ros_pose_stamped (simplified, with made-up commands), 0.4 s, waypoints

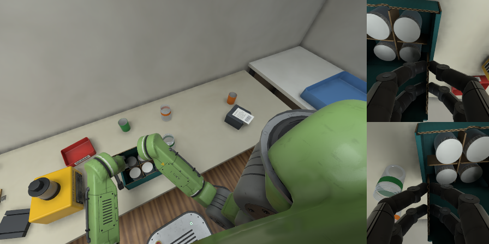R 461 -65 162, 42 -2 -91, 8 100 2, 0, tips 19 -5 146, 18 8 146, -18 7 146, -18 -6 146. L 466 95 162, 42 -1 -91, -2 100 -2, 0, tips 19 6 146, 18 -7 146, -18 -7 146, -18 6 146. Base. Camera 94 -35 854, 52 -29 -81, -48 -88 0
right_pose: {position: {x: 0.4610, y: -0.0652, z: 0.1625}, orientation: {x: 0.042, y: 0.976, z: -0.001, w: 0.216}}
right_gripper: {position: 0.0000}
right_thumb: {thumb_x: 0.0186, thumb_y: -0.0053, thumb_z: 0.1464}
right_index: {index_x: 0.0184, index_y: 0.0076, index_z: 0.1464}
right_middle: {middle_x: -0.0184, middle_y: 0.0071, middle_z: 0.1462}
right_ring: {ring_x: -0.0184, ring_y: -0.0061, ring_z: 0.1457}
left_pose: {position: {x: 0.4662, y: 0.0954, z: 0.1616}, orientation: {x: -0.012, y: 0.976, z: -0.007, w: 0.217}}
left_gripper: {position: 0.0000}
left_thumb: {thumb_x: 0.0186, thumb_y: 0.0061, thumb_z: 0.1460}
left_index: {index_x: 0.0184, index_y: -0.0070, index_z: 0.1458}
left_middle: {middle_x: -0.0184, middle_y: -0.0071, middle_z: 0.1461}
left_ring: {ring_x: -0.0184, ring_y: 0.0061, ring_z: 0.1456}
base: {forward: 0.0000, left: 0.0000, turn_left: 0.000}

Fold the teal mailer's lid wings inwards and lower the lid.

right_pose: {position: {x: 0.4386, y: -0.0640, z: 0.1327}, orientation: {x: 0.038, y: 0.927, z: 0.003, w: 0.372}}
right_gripper: {position: 0.0006}
right_thumb: {thumb_x: 0.0186, thumb_y: 0.0118, thumb_z: 0.1368}
right_index: {index_x: 0.0184, index_y: -0.0166, index_z: 0.1329}
right_middle: {middle_x: -0.0184, middle_y: -0.0160, middle_z: 0.1329}
right_ring: {ring_x: -0.0184, ring_y: 0.0139, ring_z: 0.1347}
left_pose: {position: {x: 0.4434, y: 0.0962, z: 0.1327}, orientation: {x: -0.013, y: 0.929, z: -0.014, w: 0.369}}
left_thumb: {thumb_x: 0.0186, thumb_y: -0.0107, thumb_z: 0.1368}
left_index: {index_x: 0.0184, index_y: 0.0158, index_z: 0.1327}
left_middle: {middle_x: -0.0184, middle_y: 0.0154, middle_z: 0.1333}
left_ring: {ring_x: -0.0184, ring_y: -0.0157, ring_z: 0.1333}
base: {forward: 0.0000, left: -0.0002, turn_left: 0.000}
